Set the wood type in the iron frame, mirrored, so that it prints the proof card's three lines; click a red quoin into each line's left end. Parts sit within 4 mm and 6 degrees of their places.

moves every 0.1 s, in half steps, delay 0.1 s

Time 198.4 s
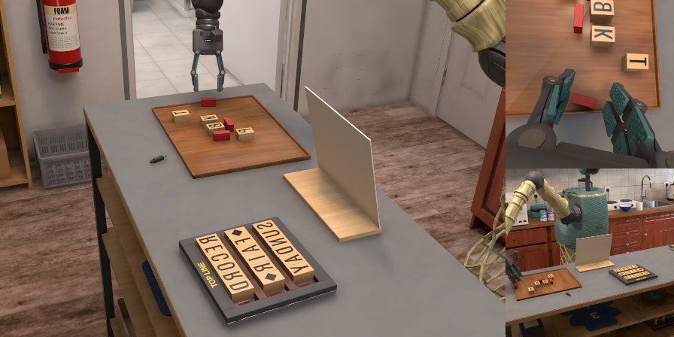C530 R478666648504591458400500490052e559537622

R503498494
R503498494
R504500496
hold
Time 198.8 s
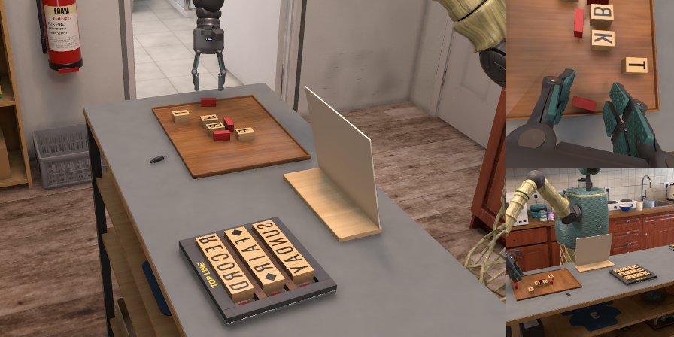C530 R479664647504591458400500490052e559536621

hold
R496506504498500500500
hold
R498514504
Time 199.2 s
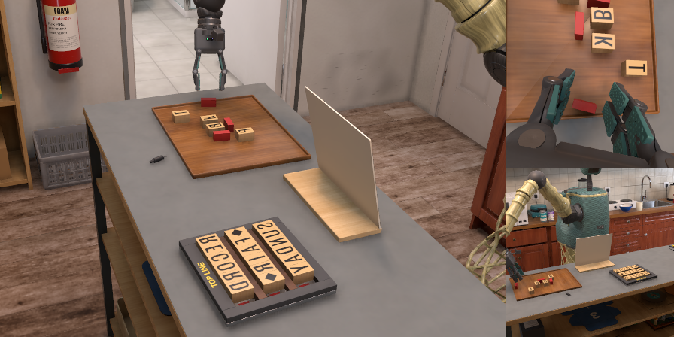C530 R479664646504591458400500490052e558538622

R502520500
R504520498
R504516496
R503512494
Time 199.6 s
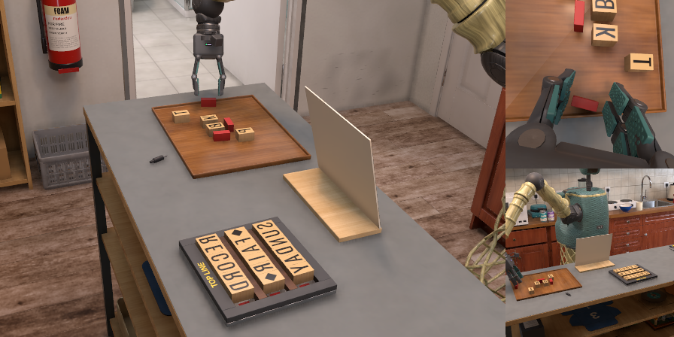C530 R479669648504590457400500490052e557540624

R504508496
R504502496
hold
hold
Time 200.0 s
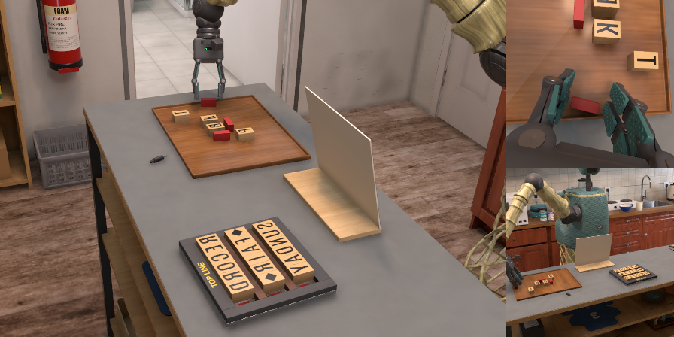C530 R479672648504590458400500490052e557540623

R502500500500500500479
hold
hold
hold
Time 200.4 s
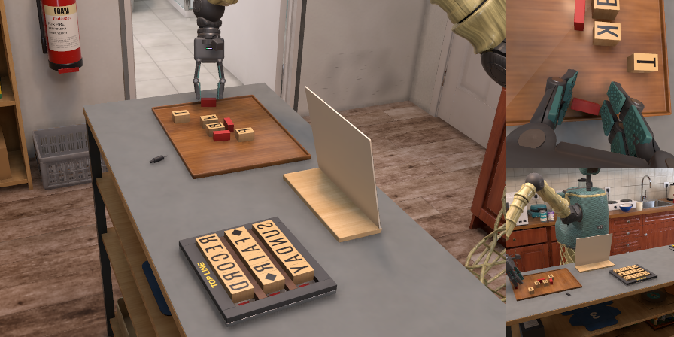C530 R479671647504591458400500490041e557540624

hold
hold
hold
R500484500
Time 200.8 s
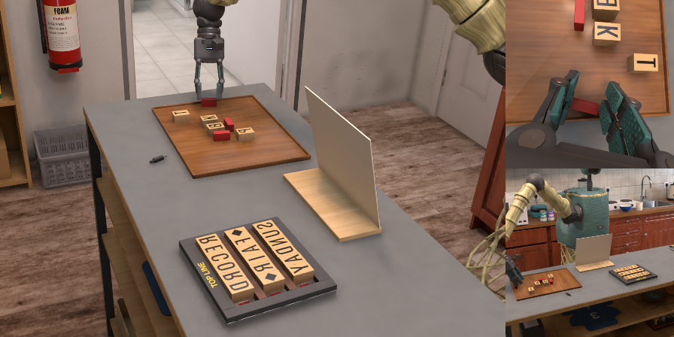C530 R479671647504590458401500490041e556542625

R502466496
R504450481
R508446461500498500500
R513454428502496498500
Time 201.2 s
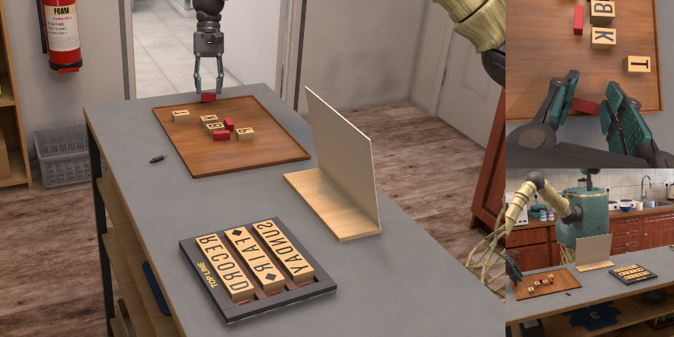C530 R479666647504590457400500490041e558538623

R520468398502494498500
R524482375502494498500
R525490367500494498500
R525496365500492498500
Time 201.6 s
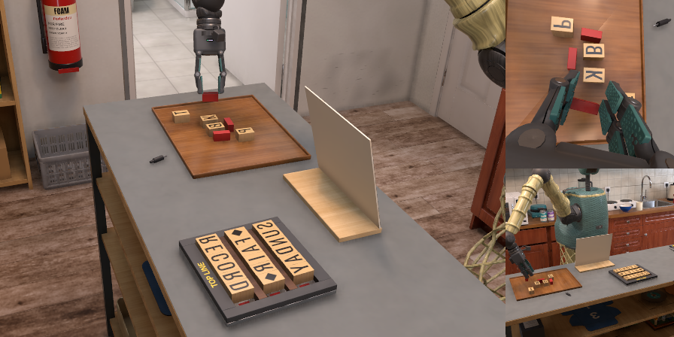C530 R482659628507591458401501487041e563527609

R523498367500492498500e496492438
R519502369500492498500
R518504374500494496500
R516506380498494496500
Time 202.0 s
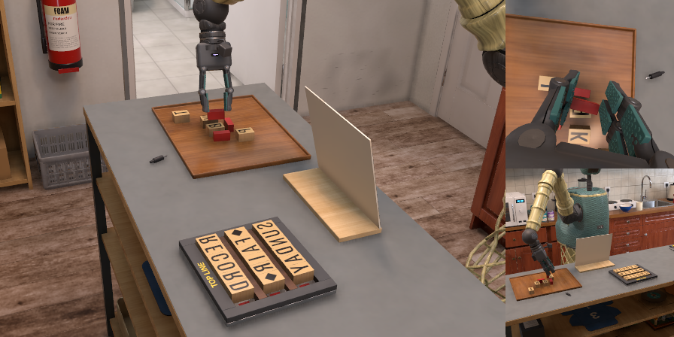C530 R487658597510591460402502481041e564523593

R516506380498494496500
R521498371500494498500
R523494365500492500500e514494422
R523496367500492498500
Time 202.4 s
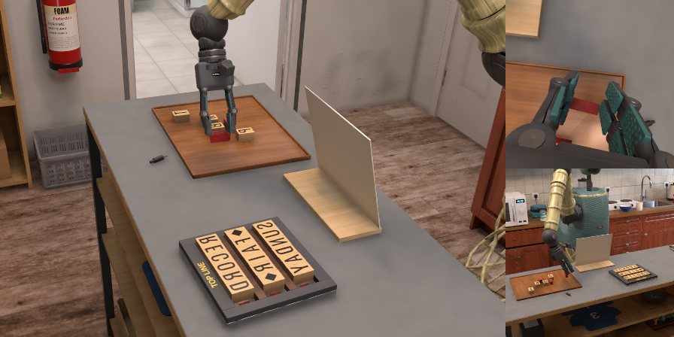C530 R491659570514591460403505477041e566521579

R521500371500494496500
R520500373500494498500
R521498371500494498500
R523496367500494498500
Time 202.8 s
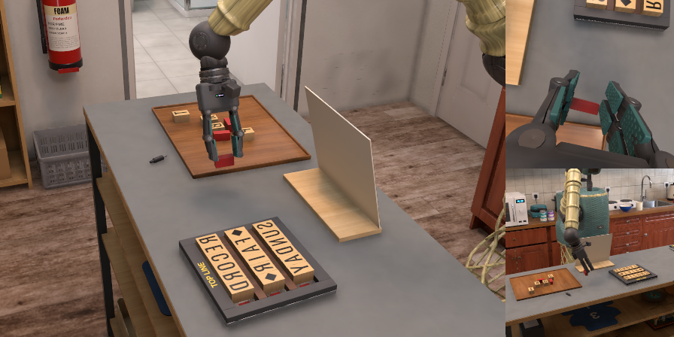C530 R495659541518591462404507471041e569521561

R521498367500494498500
R519500371500494498500e519512424
R519498371500492498500e519516424
R521498369500492498500e519520428
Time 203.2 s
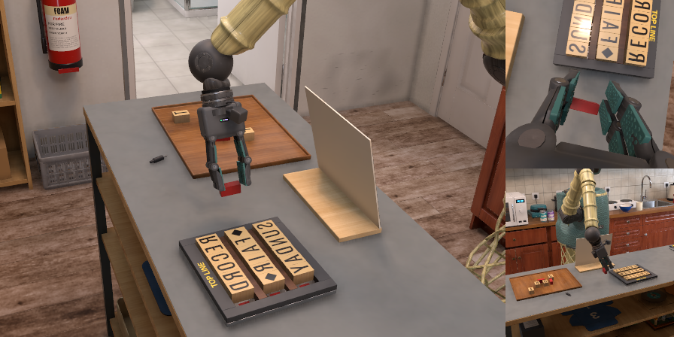C530 R500659512521591463406508467041e573523545

R519498369498494498500e519522432
R519500369498494498500
R519500369500494498500
R521500369500494498500
